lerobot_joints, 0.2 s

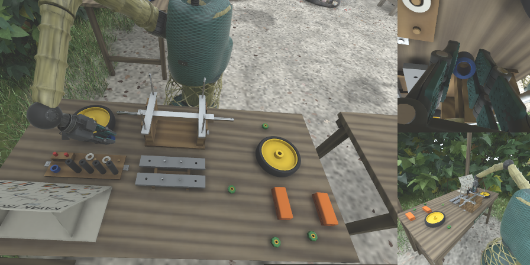R joints 130 7 18 77 8 -76 -104, 803 -66 98, -39 38 -84, -89 -40 23, 23. Torso joints 445. Base. Camera 1081 390 768, -56 -15 -82, -36 93 8
{"j1.pos": 130.4, "j2.pos": 7.2, "j3.pos": 18.0, "j4.pos": 77.0, "j5.pos": 8.0, "j6.pos": -75.8, "j7.pos": -103.9, "grip.pos": 20, "t1.pos": 445.4, "forward.pos": 0.0, "left.pos": 0.0, "turn_left.pos": 0.0}

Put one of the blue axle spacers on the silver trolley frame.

{"j1.pos": 131.9, "j2.pos": 9.4, "j3.pos": 14.4, "j4.pos": 80.8, "j5.pos": 17.7, "j6.pos": -74.0, "j7.pos": -88.4, "grip.pos": 12, "t1.pos": 444.4, "forward.pos": -0.1, "left.pos": 0.0, "turn_left.pos": 0.0}
